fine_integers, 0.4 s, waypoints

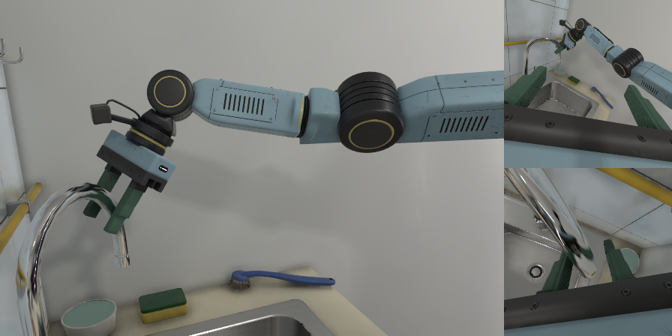R 697 -493 292, 58 7 -81, 51 -81 30, 44. L 337 -41 469, 40 -91 -7, -91 -41 10, 110. Camera 672 116 480, -32 -92 -22, -94 34 -5
69731,-49304,29192,27272,9121,9064,4391,33716,-4143,46930,15971,-9308,13935,11000

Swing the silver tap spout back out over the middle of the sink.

69682,-49385,29210,27253,9104,9063,693,33710,-4165,46920,15972,-9312,13929,11000
